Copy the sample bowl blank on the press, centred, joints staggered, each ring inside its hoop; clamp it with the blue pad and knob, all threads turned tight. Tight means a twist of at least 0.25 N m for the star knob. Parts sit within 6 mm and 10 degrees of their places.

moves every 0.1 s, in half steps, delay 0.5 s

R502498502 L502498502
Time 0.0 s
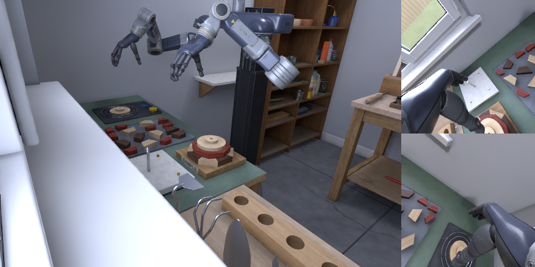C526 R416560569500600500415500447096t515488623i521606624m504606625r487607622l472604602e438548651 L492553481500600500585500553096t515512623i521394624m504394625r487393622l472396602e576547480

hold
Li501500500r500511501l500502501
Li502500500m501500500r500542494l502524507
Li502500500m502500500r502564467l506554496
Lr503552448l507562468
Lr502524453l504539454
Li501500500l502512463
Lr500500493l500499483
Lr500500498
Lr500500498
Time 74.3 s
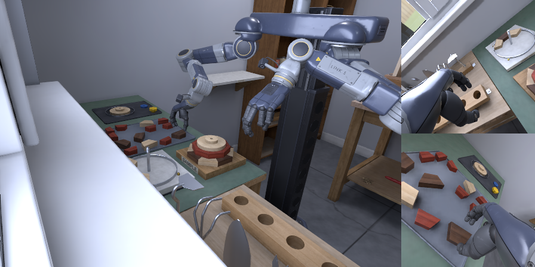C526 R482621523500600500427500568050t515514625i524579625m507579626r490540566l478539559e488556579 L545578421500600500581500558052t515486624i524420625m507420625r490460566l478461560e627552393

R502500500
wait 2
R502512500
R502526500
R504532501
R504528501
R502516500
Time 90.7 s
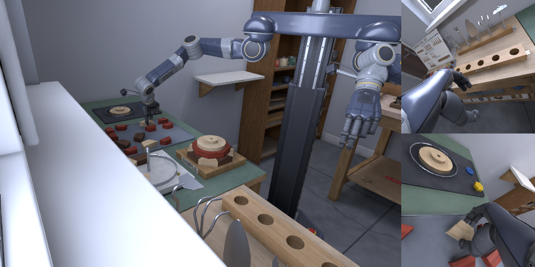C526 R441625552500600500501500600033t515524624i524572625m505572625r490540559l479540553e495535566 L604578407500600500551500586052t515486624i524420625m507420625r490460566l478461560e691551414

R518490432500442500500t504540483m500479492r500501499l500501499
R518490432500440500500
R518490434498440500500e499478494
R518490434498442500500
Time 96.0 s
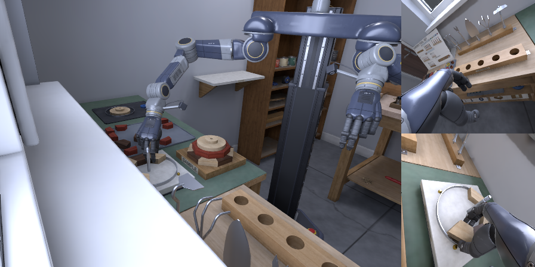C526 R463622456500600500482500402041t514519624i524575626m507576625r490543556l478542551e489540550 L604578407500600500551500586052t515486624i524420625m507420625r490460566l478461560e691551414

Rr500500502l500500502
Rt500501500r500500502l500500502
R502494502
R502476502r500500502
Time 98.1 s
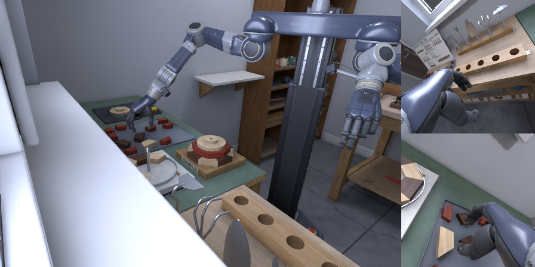C526 R442613502500600499403500475050t515514624i524579626m507579625r490540566l479539560e500526572 L604578407500600500551500586052t515486624i524420625m507420625r490460566l478461560e691552414

R502526502
hold
hold
hold
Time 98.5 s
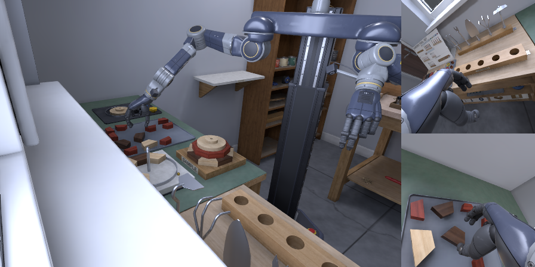C526 R437618512500600500400500501050t515514624i524579626m507579625r490540566l479539560e500530573 L604578407500600500551500586052t515486624i524420625m507420625r490460566l478461560e691552414

R502512500
R502526500e497516495
R504532501502500502500e495522491
R502528500t500505500i500495500m500495500e495522491
R502518500t500513500i500488500m500488500e497510495
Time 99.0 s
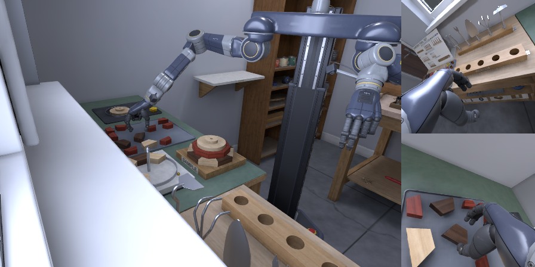C526 R437621513500600500400500501050t515514624i524579626m507579625r490540566l479539560e500533573 L604578407500600500551500586052t515486624i524420625m507420625r490460566l478461560e691552414

Ri500487500m500488500e500506500
Rt500504499i499497499m500498499
Rt502520494i498492497m499492496r500500499l500500498
Rt504537486i497485495m499485493r500500497
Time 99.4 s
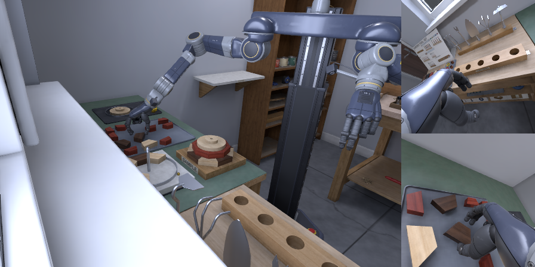C526 R437627513500600501400500501050t515514624i524579626m507579626r490540566l479539560e499537571 L604577407500600500551500586052t515486624i524420625m507420625r490460566l478461560e691551415

Rt505543482i498479494m499480492l500500497
R502496500t504541483i498478493r500500497
R502478500t504541483i498476493m499478492r500500497l501500498
R505458497l501501498
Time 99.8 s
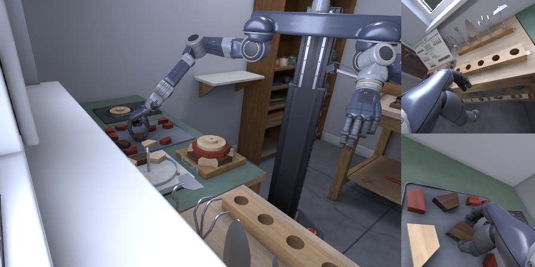C526 R437628513499600501400499501037t515520625i524572626m507572626r490540566l479539560e499538571 L604578407500600500551500586052t515486624i524420625m507420625r490460566l478461560e691551415

R518450472500494500500t505541482r500500497l501501498
R534454446500486500500
R546468424500480500500t505542482i497478493r500501497l500500498e485482478
R549478414500478500500e477488464
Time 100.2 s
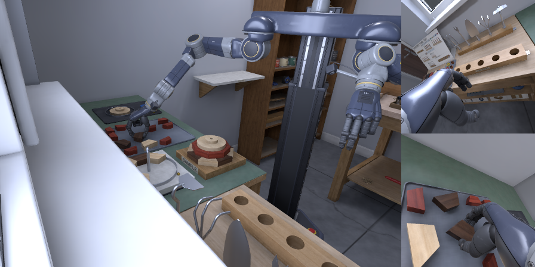C526 R437628512499600501400499501033t515523624i524572625m506572625r490540562l479539557e499537572 L604578407500600500551500586052t515486624i524420625m507420625r490460566l478461560e691551415

R552480409500476498500m500479491l500500498e476492460
R554480409498476498500t504541483m500480492r499501498e476494458
R556482411498476500500e477500454
R554482411500476502500r499501499l500501499e475500448
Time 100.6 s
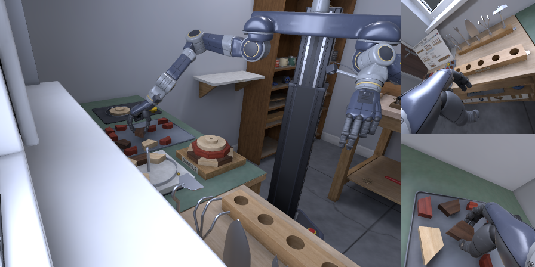C526 R442618505499600500400499494033t515523624i524571625m506571625r490540559l479540554e498532570 L604578407500600500551500586052t515486624i524420625m507420625r490460566l478461560e691552414

R554482411500478500500e475496440
R552480411500478498500
R552482411498476500500
R552486413498476500500e483500437
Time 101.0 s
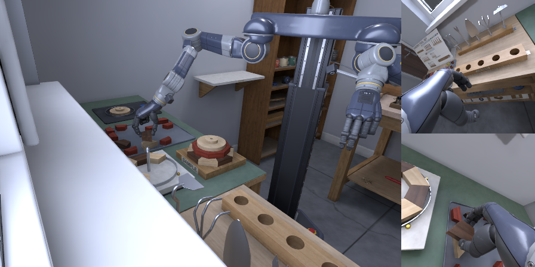C526 R453615485500600500403500476033t515523624i523571625m506571625r490542557l479540552e493530561 L604578407500600500550500586052t515486624i524420625m507420625r490460566l478461560e691552414

R548492420500478500500
R540502435500482500500
R524520463
R508532487
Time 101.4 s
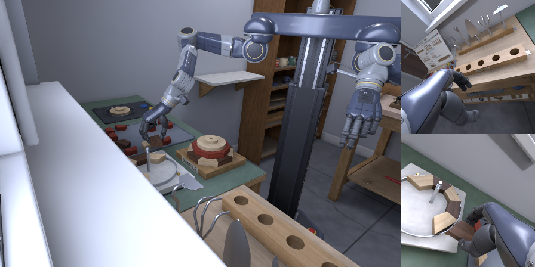C526 R465611465500600500409500460033t515523624i523571625m506571625r490542556l478541551e488530548 L604578407500600500551500586052t515486624i524420625m507420625r490460566l478461560e691552414

R502524500
hold
hold
Rt504540483i499479494r500501499l500501499
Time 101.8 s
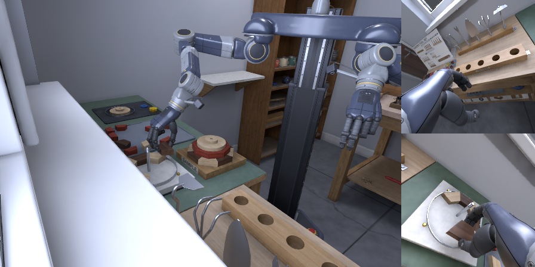C526 R474611449500600500416500446033t515523624i523571625m506571625r490542556l478541551e486533536 L604578407500600500551500586052t515486624i524420625m507420625r490460566l478461560e691552414

hold
R500504502500498500500
R500510502500496500500
R500516502e499502494
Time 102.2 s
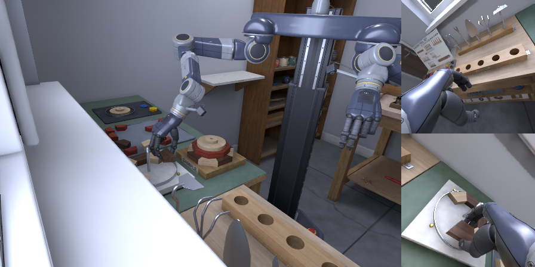C526 R474615448500600500416500446033t515523624i523571625m506571625r490542556l478541551e486535536 L604578407500600500551500586052t515486624i524420625m507420625r490460566l478461560e691552414

R500520502500498502500t504539484i497480494m499480492e500506490
R502522500e501518496
R502520500500500500500e500518498
R502512502
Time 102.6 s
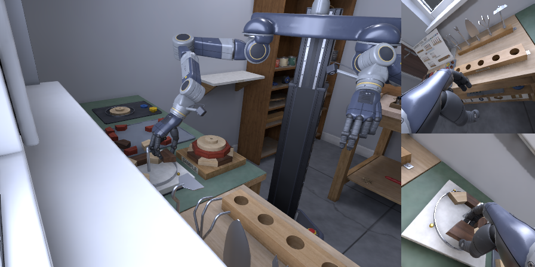C526 R474616448500600500416500446033t514523624i525571625m507571625r490543555l478542551e486536536 L604578407500600500551500586052t515486624i524420625m507420625r490460566l478461560e691552414

R502506502
R501500506500494500500
R501500508500490500500t503530490i498485496m498485495
R501498506500492500500t501511498i499495499m499495499
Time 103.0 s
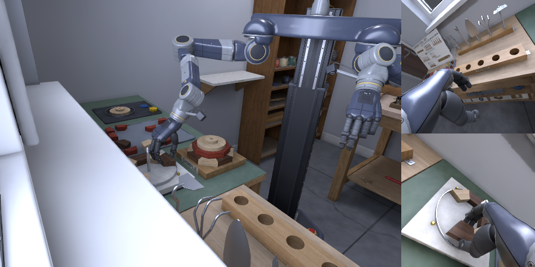C526 R474620448500600500417500444033t514523624i525571625m507571625r490543555l478542551e486538535 L604577407500600500550500586052t515486624i524420625m507420625r490460566l478461560e691552414

R501498504t500499500i500501500m500501500
Rt500498500i500502500m501502500
Rt500497500i500503500m501503500
Rt500497500i500504500m500504500
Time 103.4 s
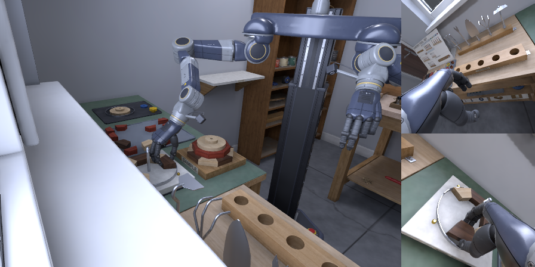C526 R474622449500600500418500442033t514523624i525571625m507571625r490543555l478542551e486538536 L604578407500600500551500586052t515486624i524420625m507420625r490460566l478461560e691552414

Rt500495500i500505500m500505500r500498504l500498503
Rt501497500i500501500m499501500r500499504l500499503
Rt501499500i499500500r500498507l501498506
Rt501501500r500499504l501499503
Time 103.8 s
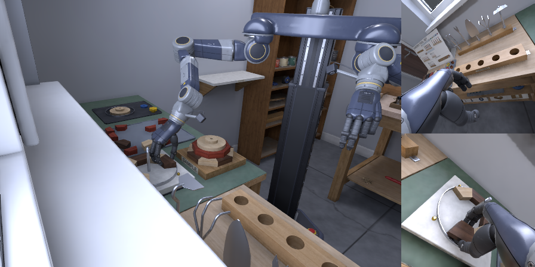C526 R474622449500600500420500440039t514520624i524573625m507574626r490543555l478542551e486538537 L604578407500600500551500586052t515486624i524420625m507420625r490460566l478461560e691552414

Rr500500502l501498504
Rr500500502l501499503
hold
R502496502r500500502
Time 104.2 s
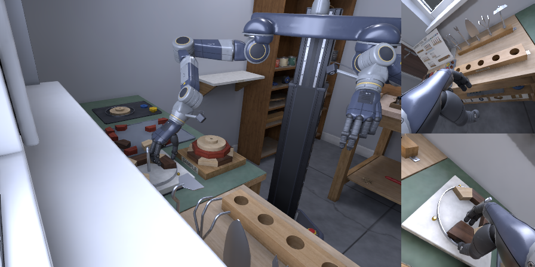C526 R474622449500600500420500440046t515516624i524577625m507577626r490541559l478541553e486538537 L604578407500600500551500586052t515486624i524420625m507420625r490460566l478461560e691552414

R502478502r500500502l500500501
R499460506500504500500t500497500i500503500m500503500r500500502
R491462523500516500500e500476512
R482474540500532500500t500498500e504486517
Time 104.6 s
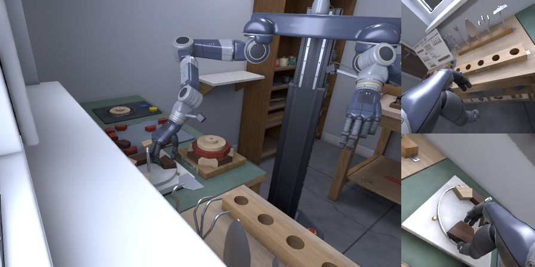C526 R474622449500600500420500440045t515517624i524577625m506576626r490541563l479539558e486538537 L604578407500600500551500586052t515486624i524420625m507420625r490460566l478461560e691552414

R473486557500546500500e503496519
R470494566500554500500e503504519
R465498570500558500500e503506519
R467498570500558500500e504510515
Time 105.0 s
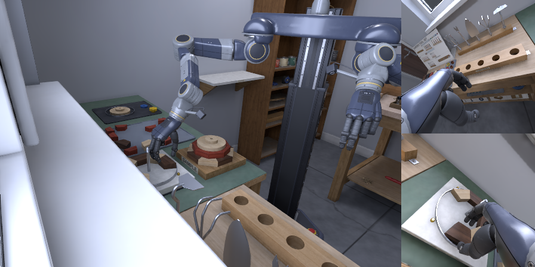C526 R474616450500600500418500443047t515516624i524578625m506578626r490541565l479539559e486534539 L604578407500600500551500586052t515486624i524420625m507420625r490460566l478461560e691552414

R467498570500558500500e504508517
R467498570500556500500e504506515
R467498570502556500500e502504510
R468498568502556500500
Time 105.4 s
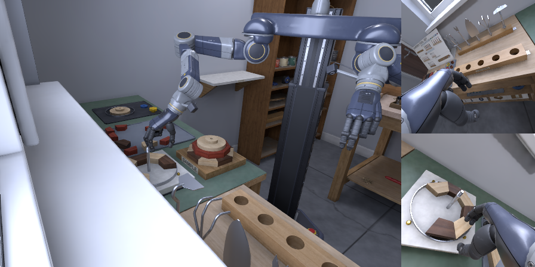C526 R467614463500600500403500475050t515515624i524579625m506579626r490541566l479539559e487534544 L604578407500600500551500586052t515486624i524420625m507420625r490460566l478461560e691552414

R468498566502556500500
R470500562500554500500
R476510553500544500500e502514502
R482520542500532500500e500512498
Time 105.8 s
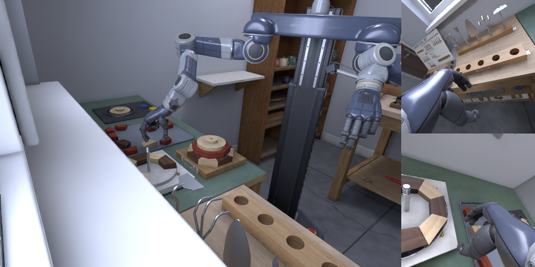C526 R460614478500600499402500518050t515515624i524579625m506579626r490541566l479539559e488536548 L604578407500600500551500586052t515486624i524420625m507420625r490460566l478461560e691552414

R490532525502518500500
R499538510
R502524500
hold
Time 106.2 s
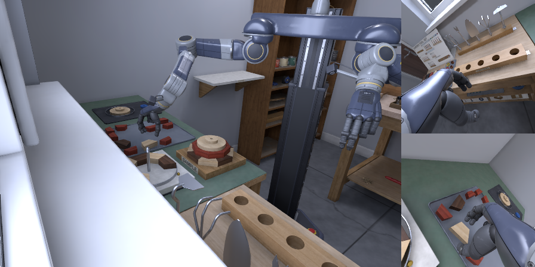C526 R453614491500600499417500556050t515515624i524579625m506579626r490541566l479539559e489539550 L604578407500600500551500586052t515486624i524420625m507420625r490460566l478461560e691552414

R502498500
hold
R502500500
R502512500
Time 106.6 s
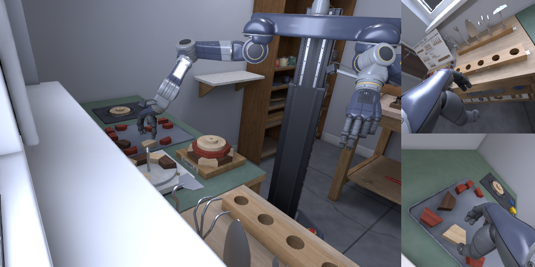C526 R451621496500600500424500566050t515515624i524579625m506579626r490541566l479539559e489543549 L604578407500600500551500586052t515486624i524420625m507420625r490460566l478461560e691552414

R502526500
R502532502
R502528502
R502516502
hold
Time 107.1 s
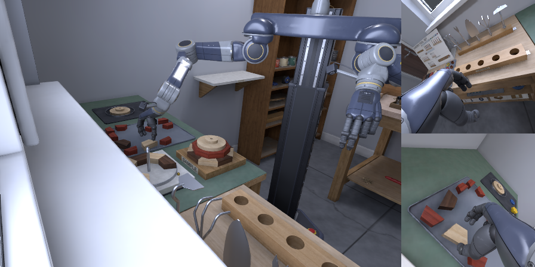C526 R451622496500600500424500565050t515515624i524579625m506579626r490541566l479539559e489543549 L604578407500600500551500586052t515486624i524420625m507420625r490460566l478461560e691552414

hold
R502498500t500505500i500496500m500495500
Rt500513500i500488500m500488500e498494498
R502500500i500488500m500487500
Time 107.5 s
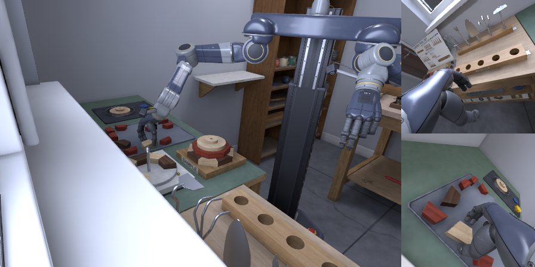C526 R451628496500600500424500565050t515515624i524579625m506579626r490541566l479539559e489547548 L604578407500600500551500586052t515486624i524420625m507420625r490460566l478461560e691552414

Rt500501500i500498500m500499500
Rt501516496i499495498m500494497r500500499l500501499
Rt503533489i498487496m499486494r500500497l501500497
Rt505543482i498480494m499480491
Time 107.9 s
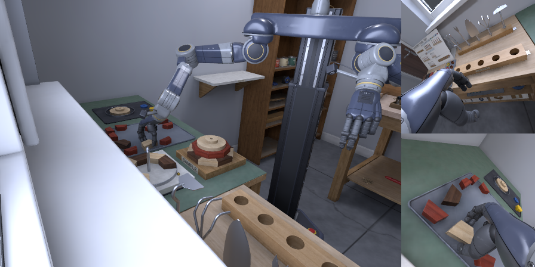C526 R451628496500600500424500565041t515519624i524575625m506574626r490541566l479539559e489547548 L604578407500600500551500586052t515486624i524420625m507420625r490460566l478461560e691552414

Rt505541483r500500497l501501497
Rt505542482i498477493m499477490r500500497l501500497
hold
Rr500500497l500500498
R502496502
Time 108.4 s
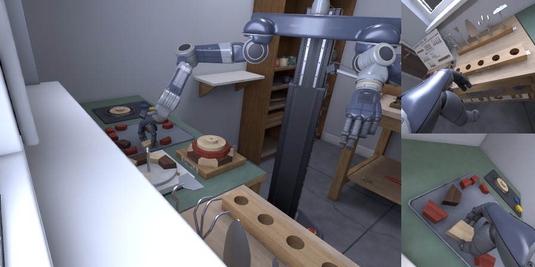C526 R451629496500600500424500565034t515523624i523572625m506572625r490541564l479539558e489546548 L604578407500600500551500586052t515486624i524420625m507420625r490460566l478461560e691552414

R502476502m499477491r500501497l500501498
R502452500
R505426491e496462501
R512412475500498500500r500501498l500501499e493450493
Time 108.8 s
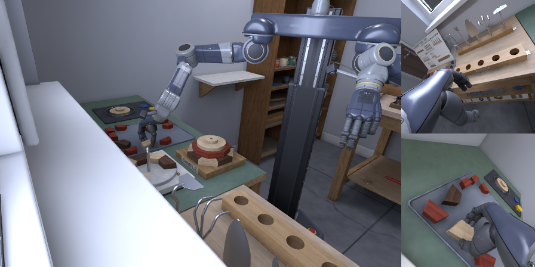C526 R451629496500600500424500565033t515523624i524572625m506572625r490540561l479539554e489546548 L604578407500600500551500586052t515486624i524420625m507420625r490460566l478461560e691552414

R527436443500488500500e489466468
R539472415500478500500e486492443
R545494402500474500500m500478491r499501499l500501499e486504429
R545500400500476500500e489506422
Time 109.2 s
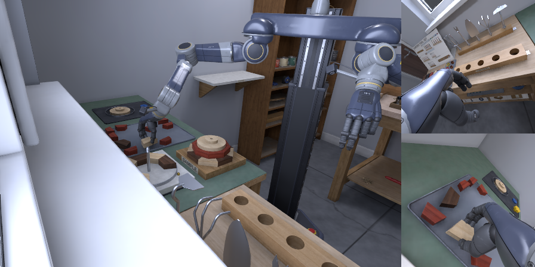C526 R451622496500600500424500565033t515523624i523572625m505571625r490541558l479540552e489542549 L604578407500600500551500586052t515486624i524420625m507420625r490460566l478461560e691552414

R545502402500478500500
R545504404498478500500t504541482r500501500
R545504404498478500500e504512420
R545502402500478500500e509506414
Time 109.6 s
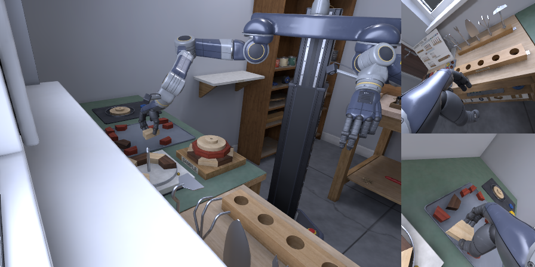C526 R457611482500600500417500556033t515523624i523572625m505571625r490542556l478541551e486538539 L604578407500600500550500586052t515486624i524420625m507420625r490460566l478461560e691552414

R545504402500478500500e515508411
R542506407500478502500e517506424
R530510434498484502500
R518512460498490500500
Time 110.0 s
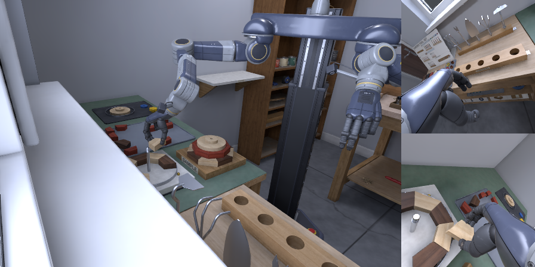C526 R467612460500600500409500541033t515523624i524572625m506571625r490543556l478542551e486540522 L604578407500600500551500586052t515486624i524420625m507420625r490460566l478461560e691552414

R509508483
hold
Ri498479494m499479492
hold
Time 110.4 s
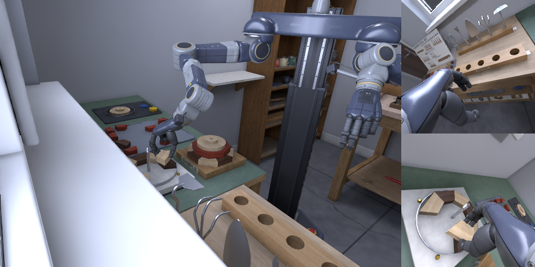C526 R476613439499600500403499526033t515523624i524572625m506571625r490543556l478542551e489542505 L604578407500600500550500586052t515486624i524420625m507420625r490460566l478461560e691552414

hold
hold
Rt503540483
R499498504
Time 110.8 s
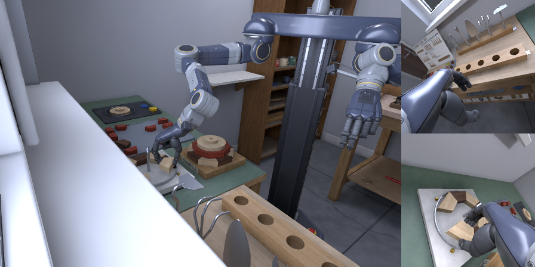C526 R478615435500600500403500524033t515523624i524572625m506571625r490543556l478542551e490543503 L604578407500600500551500586052t515486624i524420625m507420625r490460566l478461560e691552414

hold
hold
hold
R500502502
R500506502
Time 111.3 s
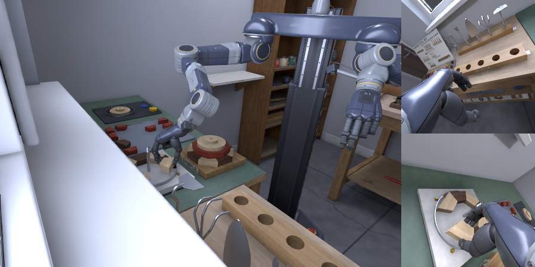C526 R478615435500600500403500523033t515523624i524572625m506572625r490543556l478542551e490543504 L604578407500600500551500586052t515486624i524420625m507420625r490460566l478461560e691552414

R500514502500498500500
R500520502
R500522502t504539484
R502520500
R502514500
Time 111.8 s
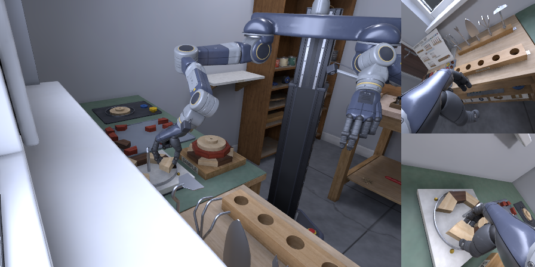C526 R477615435500600500403500524033t514523624i524572625m506572625r490543556l478542551e490543504 L604578407500600500551500586052t515486624i524420625m507420625r490460566l478461560e691552414

R502508502
R503504507500494500500
R507502509500488500500t503530489i498484496m500484494e494490511
R505498507500490500500t501511498i499495499m500494499e497492504
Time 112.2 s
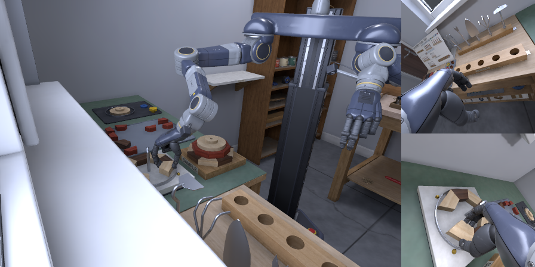C526 R477620436500600500403500523033t514523624i524572625m506572625r490543556l478542551e490546503 L604578407500600500551500586052t515486624i524420625m507420625r490460566l478461560e691552414

R501498504t500499500i500501500m500501500
Rt500498500i500502500m500502500
Rt500498500i500504500m500503500
Rt500497500i500504500m500504500
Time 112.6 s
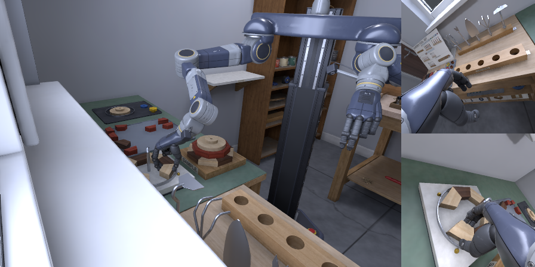C526 R477622436500600500402500520033t514523624i524572625m506572625r490543556l478542551e490546505 L604578407500600500551500586052t515486624i524420625m507420625r490460566l478461560e691552414

Rt500494500i500505500m500504500r500498503l500498504
Rt501496500i500501500m500502500r500499503l500499503
Rt501499500i500499500m500499499r500498506l501498506
Rr500499504l501500503
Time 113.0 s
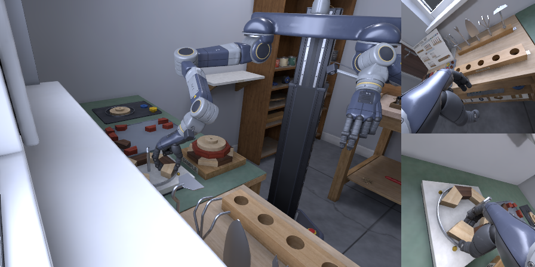C526 R478622437500600500401500517038t514520624i523574625m506574626r490543556l478542551e490545505 L604578407500600500551500586052t515486624i524420625m507420625r490460566l478461560e691552414

Rl500500503
Rr500500502l500500502
Rr500500502
R502494502r500500502
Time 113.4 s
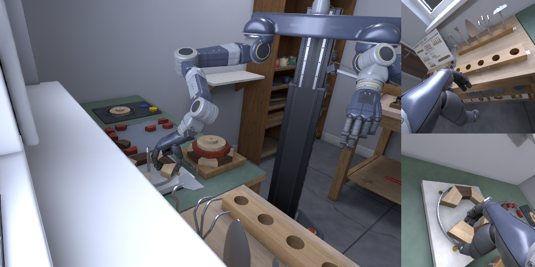C526 R478622437500600500401500517047t515516624i523578625m506578626r490542559l478541554e490545505 L604578407500600500551500586052t515486624i524420625m507420625r490460566l478461560e691552414

R502476502r500500502l500500501
R502454502
R502428502r500500502e493460505
R499410504t500497500i500503500m500503500l501499501e493448509
R490408513e491450519
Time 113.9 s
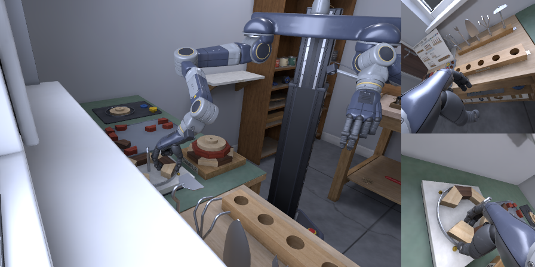C526 R478622437500600500401500517044t515517624i523577625m506576625r490541564l478540558e490545505 L604578407500600500551500586052t515486624i524420625m507420625r490460566l478461560e691552414

R480424525500496500500
R465462541500478500500t500499500
R451496555500460500500
R441518568500454500500e492496608
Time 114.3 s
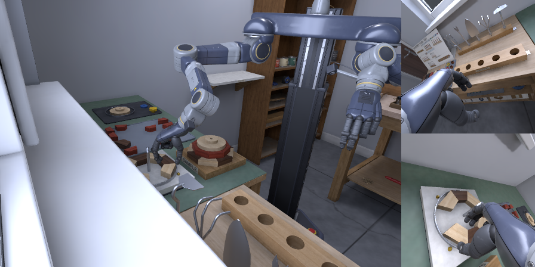C526 R478610437500600500401500517044t515517624i523577625m506576625r490541566l478540559e488537507 L604578407500600500551500586052t515486624i524420625m507420625r490460566l478461560e691552414

R436526575500456500500e502498611
R434530575500456500500e510504609
R434530575500456500500e518508608
R434528575498456500500e524506597
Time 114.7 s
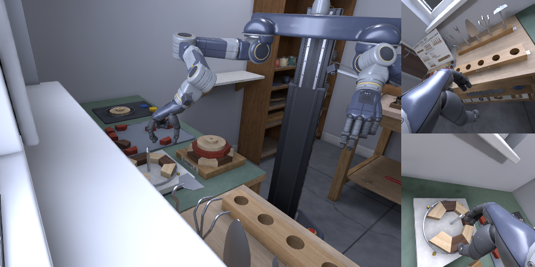C526 R472598443500600500400500505050t515514624i523579625m506579625r490541566l479539560e486532521 L605578407500600501551500586052t515486624i524420625m507420625r490460566l478461560e691552414

R434530577498456500500e526504581
R434530577500456500500
R436530575500458500500e519502545 Le500500498
R439526568500460502500e515514535
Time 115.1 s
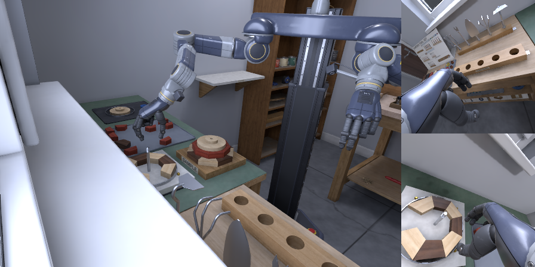C526 R458604459500600501404500472050t515514624i523579625m506579625r490541566l479539560e487532546 L604578407500600500551500586052t515486624i524420625m507420625r490460566l478461560e691552414

R442520562500464502500e516540529
R447520559500466502500e513562520
R448522561500462502500e511574508
R458524550500466502500e507568495
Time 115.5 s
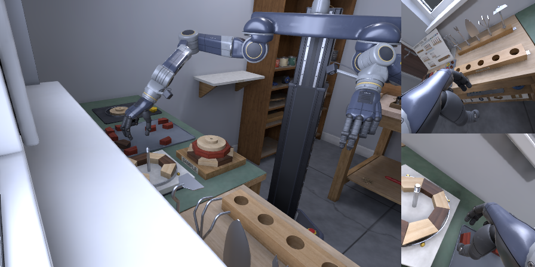C526 R443610475501600500419501442050t515514624i523579625m506579625r490541566l479539560e492532560 L604578407500600500551500586052t515486624i524420625m507420625r490460566l478461560e691552414

R475528533500480502500e502544488
R492526515500492500500
R499510504
hold
